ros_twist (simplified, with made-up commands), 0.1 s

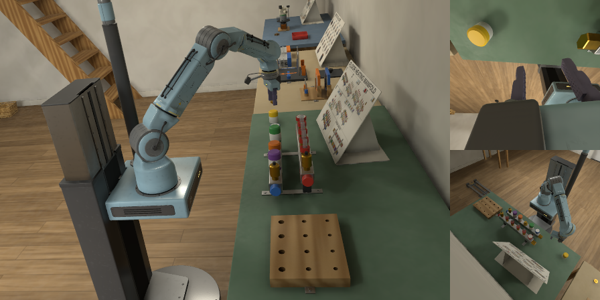R 475 420 976, -2 -1 -100, 30 -96 0, 54. Base. Camera 536 -1285 1591, -15 89 -44, 99 11 -11

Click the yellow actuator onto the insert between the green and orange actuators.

twist: {linear: {x: -0.015, y: 0.271, z: -0.098}, angular: {x: 0.06, y: 0.02, z: 0.45}}
gripper: {position: 0.054}
cmd_vel: {linear: {x: 0.000, y: 0.000}, angular: {z: 0.00}}
